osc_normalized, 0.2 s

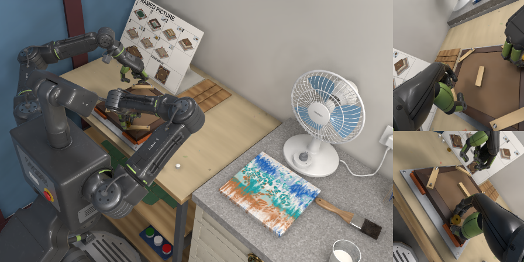R 354 119 66, -1 0 -100, 90 44 -1, 27, tips 14 25 125, 25 66 126, 7 67 126, -10 43 56, -22 42 51. L 491 241 115, 0 0 -100, -68 73 0, 17, tips 16 -24 107, 17 -70 108, 6 -43 74, -10 -40 66, -21 -39 60. Base. Camera -358 -825 1191, 55 46 -70, 70 -71 8

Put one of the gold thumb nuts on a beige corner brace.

[0.001, -0.003, -0.004, -0.005, -0.007, 0.560, 0.42, 0.000, 0.000, 0.000, -0.007, 0.008, 0.000, 0.000, 0.000, 0.000, 0.001, -0.014, 0.020, 0.003, -0.010, 0.013, 0.000, -0.003, 0.001, 0.000, 0.000, 0.000, 0.63, 0.000, 0.000, 0.000, 0.000, 0.000, 0.000, 0.000, 0.000, 0.000, 0.000, 0.000, 0.000, 0.000, 0.000, 0.000, 0.000, 0.000, 0.000]
